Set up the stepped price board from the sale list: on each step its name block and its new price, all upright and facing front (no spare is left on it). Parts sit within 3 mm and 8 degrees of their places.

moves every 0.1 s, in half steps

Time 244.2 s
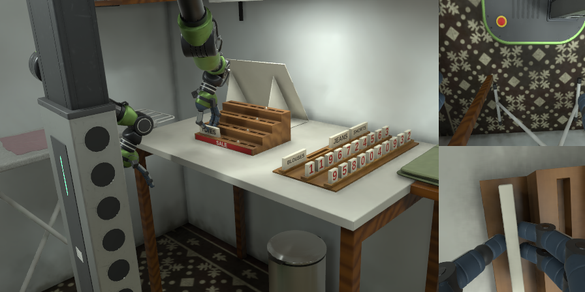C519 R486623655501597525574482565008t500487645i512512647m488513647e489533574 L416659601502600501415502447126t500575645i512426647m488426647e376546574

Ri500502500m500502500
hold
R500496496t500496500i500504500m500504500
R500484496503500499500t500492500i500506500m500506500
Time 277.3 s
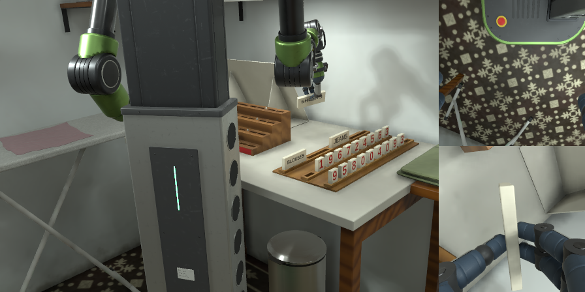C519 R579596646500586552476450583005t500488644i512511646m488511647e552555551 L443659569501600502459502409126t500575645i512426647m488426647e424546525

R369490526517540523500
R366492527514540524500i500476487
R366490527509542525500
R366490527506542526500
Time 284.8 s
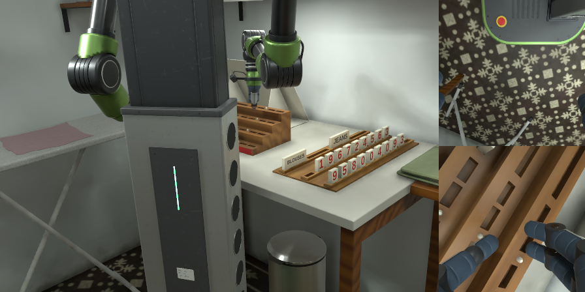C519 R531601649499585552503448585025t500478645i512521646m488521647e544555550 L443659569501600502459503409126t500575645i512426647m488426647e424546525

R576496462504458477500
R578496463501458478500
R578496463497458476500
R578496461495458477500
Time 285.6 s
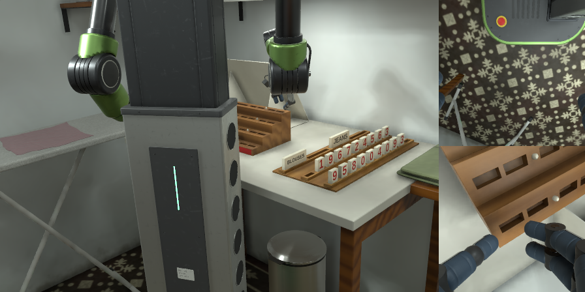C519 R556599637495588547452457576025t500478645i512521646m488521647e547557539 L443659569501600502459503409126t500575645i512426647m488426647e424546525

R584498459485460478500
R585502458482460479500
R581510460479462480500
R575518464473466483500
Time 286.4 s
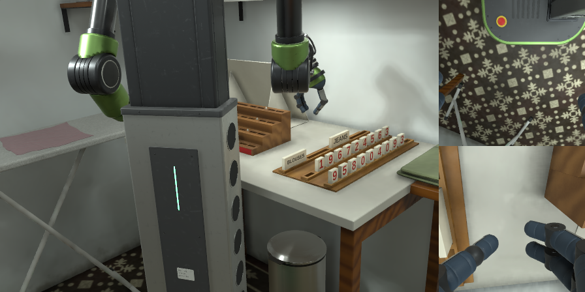C519 R578605626498598519421487560025t500478645i512521646m488521647e548557542 L443659569501600502459503409126t500575645i512426647m488426647e424546524

R506528497475492495500
hold
hold
hold
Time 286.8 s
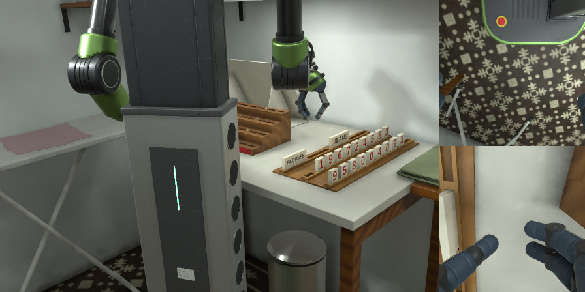C519 R579609626500600508419495559025t500478645i512521646m488521647e549556547 L443659569501600502459502409126t500575645i512426647m488426647e424546525

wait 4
R500500500
hold
hold
hold
B499500498
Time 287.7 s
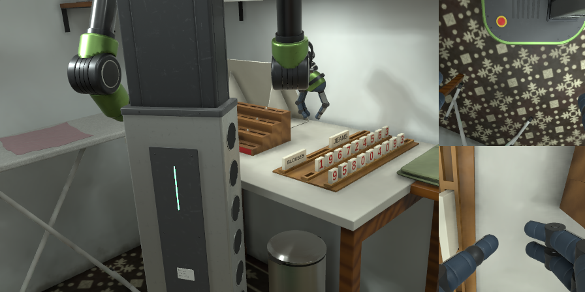C519 R579609626500600508419495559025t500478645i512521646m488521647e549556547 L443659569501600502459503409126t500575645i512426647m488426647e424546525

B493500487
B483501470
B473502454
R497496489 B466503443
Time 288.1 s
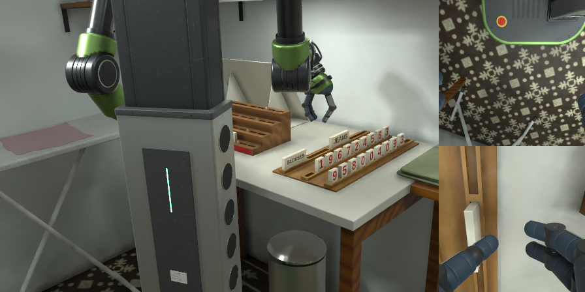C519 R584609614500600508424495565025t500478645i512521646m488521647e548556536 L444660567501600502452502412126t500575645i512426647m488426647e421546523

B463503437
B464503439
B470502448
B479502463
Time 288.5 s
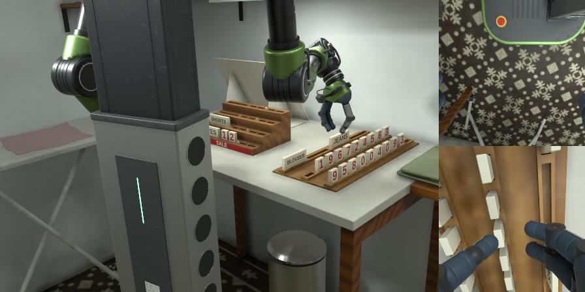C519 R590609580502600509437495577025t500478645i512521646m488521647e542556512 L444659559502600502437503422126t500575645i512426647m488426647e415546522

B490501481
hold
hold
hold
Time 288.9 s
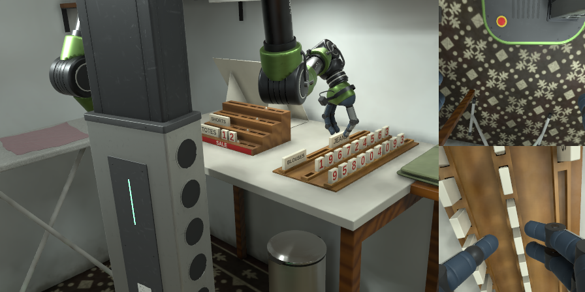C519 R591609575502600508439495579025t500478645i512521646m488521647e540556508 L444659559502600502435503424126t500575645i512426647m488426647e414546522

hold
hold
hold
hold
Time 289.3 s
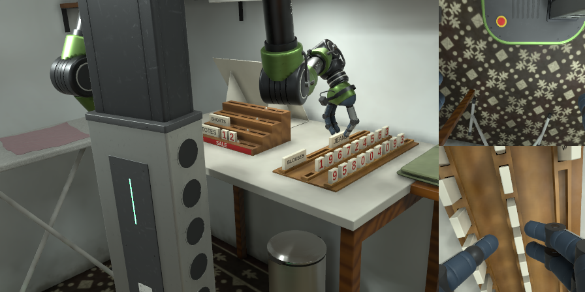C519 R591609575502600508439495579025t500478645i512521646m488521647e540556508 L444659559502600502435503424126t500575645i512426647m488426647e414546522

hold
R499486502499498502500
R499480502498496504500
R496508503495492504500
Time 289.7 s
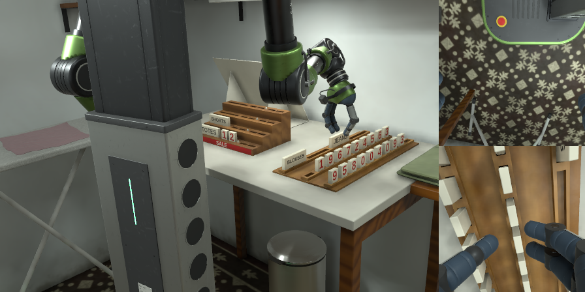C519 R591608575502600508439495579025t500478645i512521646m488521647e540556508 L444659559502600502435502424126t500575645i512426647m488426647e414546522

R495548504493488508500
R496570503493488508500
R496566503494490506500
R499542502
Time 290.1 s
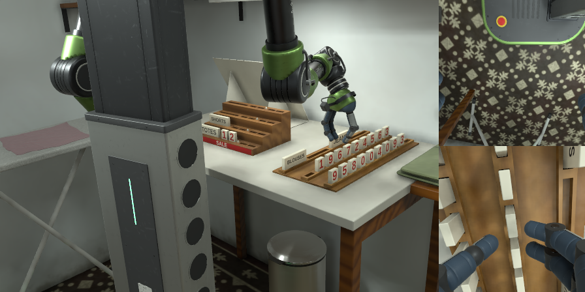C519 R590616576497600504434495575025t500478645i512521646m488521647e541555510 L444659559502600502435503424126t500575645i512426647m488426647e414546522

R500522500
hold
hold
hold
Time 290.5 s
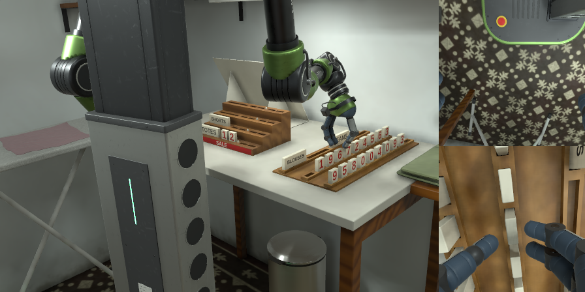C519 R590619576497600503433495574025t500478645i512521646m488521647e542555511 L444659559502600502435502424126t500575645i512426647m488426647e414546522

hold
R496514498502500501500
R495528497t500504500i500496500m500495500
R496536495t500505500i500495500m500494500
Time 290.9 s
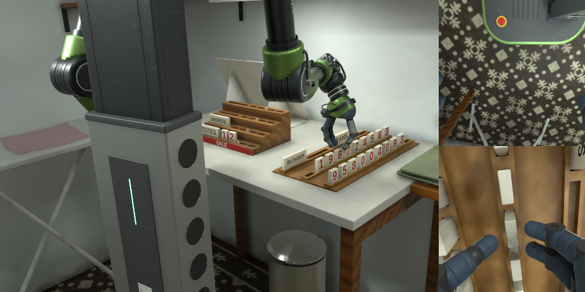C519 R590620576496600504433495574024t500479645i512520646m488520647e541555510 L444659559502600502435503424126t500575645i512426647m488426647e414546522

R497532496t500505500
R499522497t500505500i500495500m500494500
Rt500505500i500495500m500494500
Rt500505500i500495500m500494500
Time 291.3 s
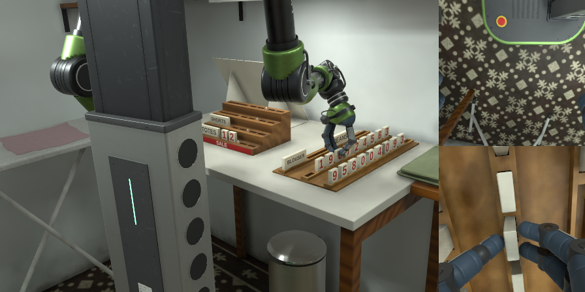C519 R590625576496600504433495574011t500485645i512514647m488513647e542555511 L444659559502600502435503424126t500575645i512426647m488426647e414546522

R498496499t500505500i500495500m500497499
R497480501504502500500t500505498i500496499m500495498
R494464503510506499500t500516491i500488494m500486493
R480456512522512498500t500526484i500479489m500477488
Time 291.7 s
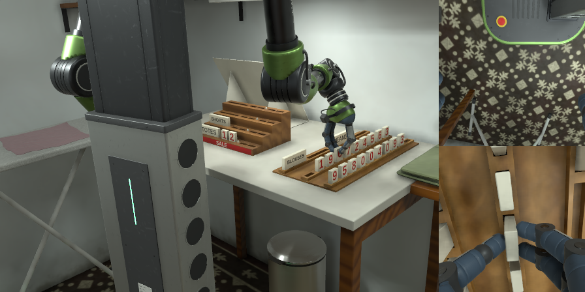C519 R589623576497600506434493575007t500487645i512512647m488511647e541555510 L444659559502600502435502424126t500575645i512426647m488426647e414546522

R461456522529520498500t500529483i500477488m500475487
R438464534530530500500t500527484
R422470546525538505500m500475487
R417478552523544508500
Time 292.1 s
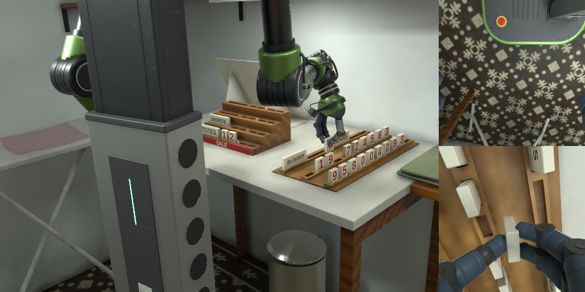C519 R582617581499598521445482582005t500489644i512512646m488511647e538556505 L444659559502600502435503424126t500575645i512426647m488426647e414546522

R416484554520546509500t500526485
R417490552519546511500
R419490551521544512500
R420490550520544513500
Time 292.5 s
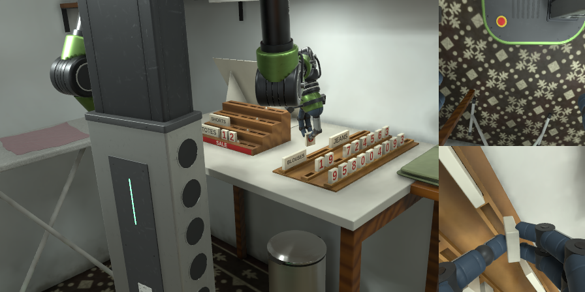C519 R568614590501595532468470590005t500489644i512512646m488511647e537556506 L444659559502600502435502424126t500575645i512426647m488426647e414546522

R421490548520546513500
R421492548517546514500
R421492548515548515500
R423492549512548516500
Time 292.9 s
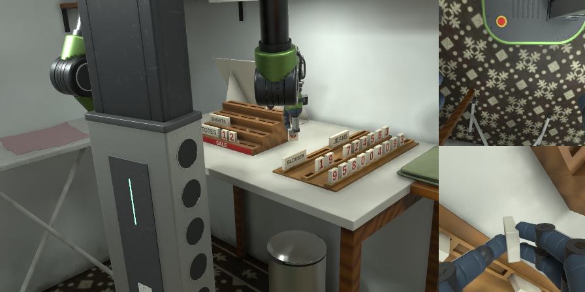C519 R556613598504591541494460591005t500489644i512512646m488511647e535556507 L444659559502600502435503424126t500575645i512426647m488426647e414546522

R423490549507548516500
R421490548505548516500
R421490548500548516500
R420490550498548517500
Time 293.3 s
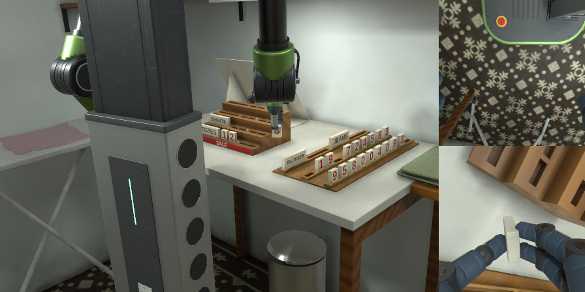C519 R545612606508590542518457589005t500489644i512512646m488511647e534555513 L444659559502600502435503424126t500575645i512426647m488426647e414546522

R419490551496548516500
R417492552494548515500
R415496551493548512500
R415502551490548510500i500476488
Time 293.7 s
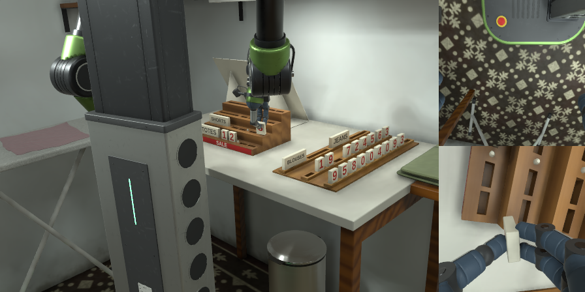C519 R530611615512592536547463580005t500489644i512512646m488511647e532553522 L444659559502600502435503424126t500575645i512426647m488426647e414546522

R417512551485546510500
R433524543479540509500
R450534532473534508500
R469538519474524506500
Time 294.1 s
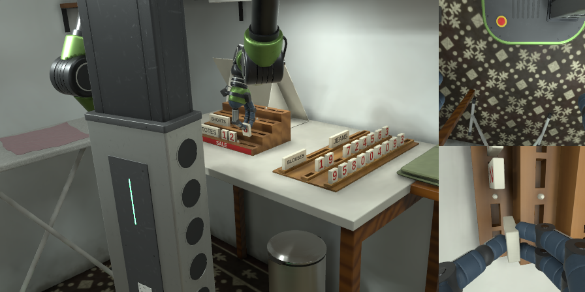C519 R519614622515596523566473570005t500489644i512512646m488511647e529547536 L444659559502600502435503424126t500575645i512426647m488426647e414546522

R484536509479516505500
R493524501488508505500
R499512497
hold
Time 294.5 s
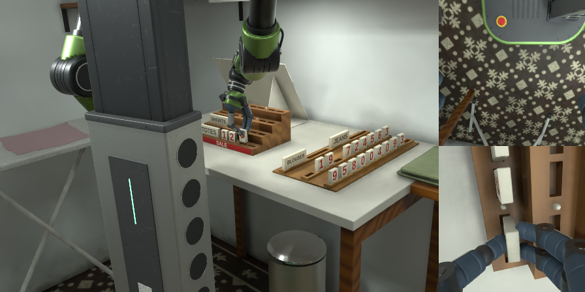C519 R517619623514598513572481567005t500489644i512512646m488511647e528542543 L444659559502600502435502424126t500575645i512426647m488426647e414546522

Rt500525486i500476487
hold
hold
hold
hold
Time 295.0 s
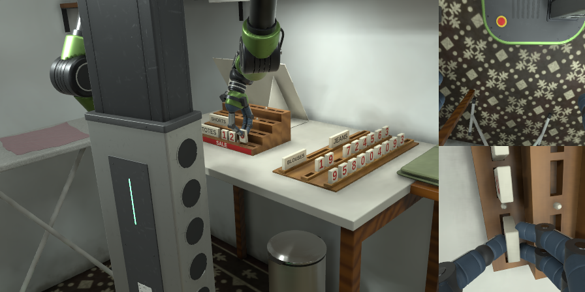C519 R517619623513598513572481567005t500489644i512511646m488511647e529542544 L444659559502600502435502424126t500575645i512426647m488426647e414546522

R500498496
hold
hold
R500498496
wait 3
R499500497501498498500
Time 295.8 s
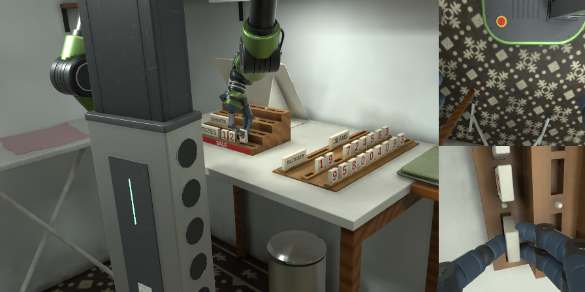C519 R517619623513598513572481567005t500489644i512511646m488511647e529543543 L444659559502600502435502424126t500575645i512426647m488426647e414546522

R497504496502496496500
R497508496502496496500
R497512496
R499512497
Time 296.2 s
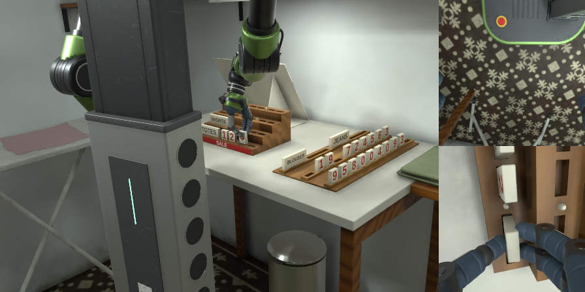C519 R516621623515598514570480568005t500489644i512511646m488511647e528543543 L444659559502600502435503424126t500575645i512426647m488426647e414546522

R499514497
R499514497
R499514497
hold
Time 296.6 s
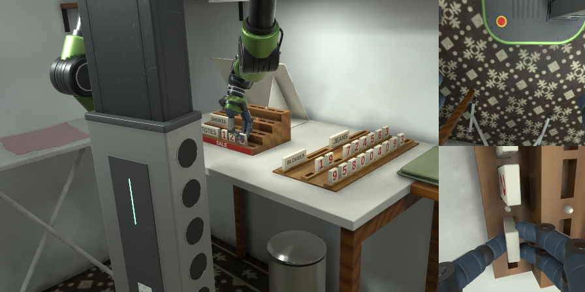C519 R516623623515598514570479568005t500489644i512511646m488511647e528542544 L444659559502600502435502424126t500575645i512426647m488426647e414546522

R501504498
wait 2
Rt500525487m500474486
hold
Rt500520490i500480490m500479489
Rt500508497i500492497m500492497
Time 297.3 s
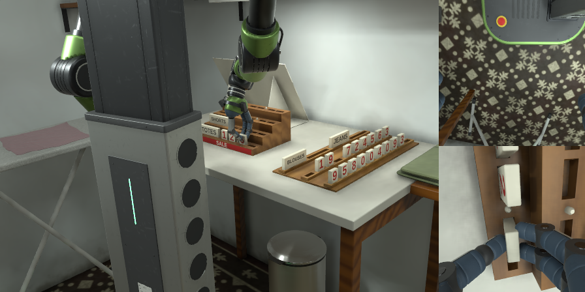C519 R516624623515598514570479568005t500488644i512511646m488511646e528542544 L444659559502600502435503424126t500575645i512426647m488426647e414546522

Rt500499500i500501500m500501500
Rt500498500i500502500m500502500
Ri500502500m500502500
hold
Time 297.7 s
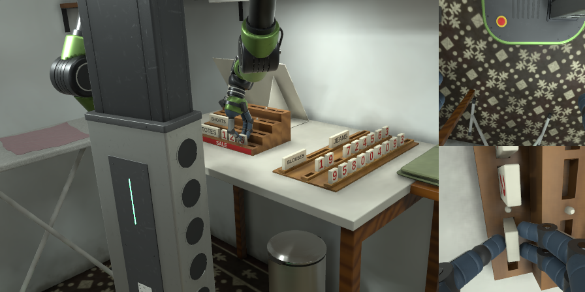C519 R516624623515598514570479568011t500486644i512514646m488513647e528542544 L444659559502600502435503424126t500575645i512426647m488426647e414546522

Rt500498500i500502500m500502500
R499486497503500499500t500492500i500506500m500507500
R502470496505498498500t500492501i500506500
R510456494516492495500t500495501i500505500
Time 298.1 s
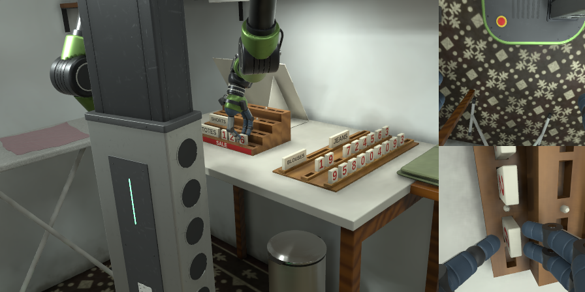C519 R516621623515598516570478568023t500479645i512519646m488519647e528543543 L444659559502600502435502424126t500575645i512426647m488426647e414546522

R525448488524486493500
R555450478525476491500
R588458469521466491500
R615472461514458492500
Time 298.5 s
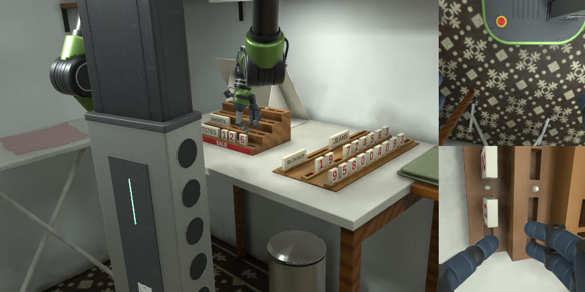C519 R526614620516594531559466574025t500478645i512521646m488520647e530549532 L444659559502600502435503424126t500575645i512426647m488426647e414546522

R629484457509454491500
R633494457506452489500
R631498456504450489500
R627500456501450487500
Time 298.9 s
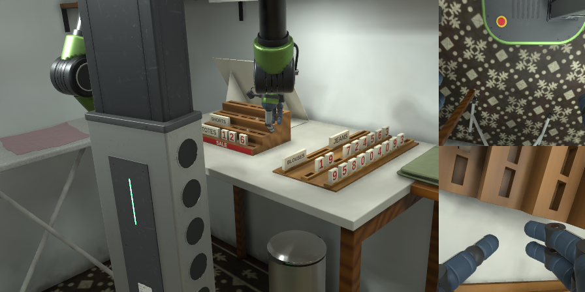C519 R547612614511592538535461585025t500478645i512521646m488520647e536552523 L444659559502600502435503424126t500575645i512426647m488426647e414546522

R624500456499450486500
R624500456496452486500
R623500458493452487500
R622500457489452487500
